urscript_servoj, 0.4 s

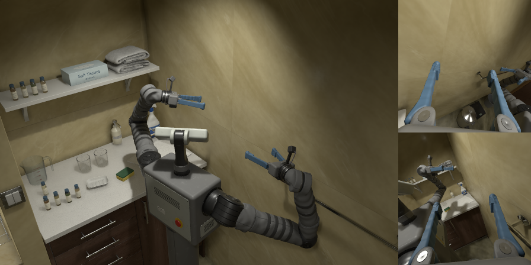R joints 51 37 35 138 -96 113 -7, 280 -222 1365, 34 94 -7, 92 -35 -18, 124. L joints 97 62 -17 133 -108 98 23, 337 184 1461, 73 -65 -23, -62 -76 18, 124. Camera -809 -923 2213, 62 61 -50, 69 -72 -2
servoj([0.8891, 0.6482, 0.6169, 2.4037, -1.6718, 1.9659, -0.1284]) # right
rq_move(0) # right
servoj([1.7014, 1.0818, -0.2981, 2.3158, -1.8866, 1.7184, 0.3970]) # left
rq_move(1) # left

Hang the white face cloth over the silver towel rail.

servoj([0.8894, 0.6486, 0.6158, 2.4037, -1.6722, 1.9656, -0.1282]) # right
servoj([1.7716, 1.3038, -0.4374, 2.1549, -1.7957, 1.9852, -0.1112]) # left
rq_move(69) # left
